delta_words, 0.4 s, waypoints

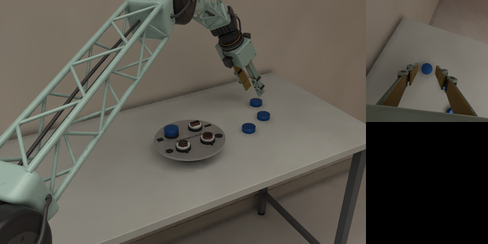R 249 701 1433, 39 88 27, 60 -2 -80, 62. Base. Camera 787, -2 51 86, 100 4 0

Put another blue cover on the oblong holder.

R right 16 down 25 away 10 tipaway 2 ccw 1 tipright 1 B500500500
